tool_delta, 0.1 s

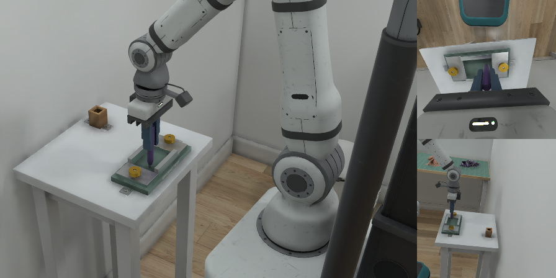R -92 714 1007, 0 100 0, -46 0 -89, 15. Base. Camera 803, 3 57 82, 100 -5 0

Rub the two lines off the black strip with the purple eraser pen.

R498446502500500500485
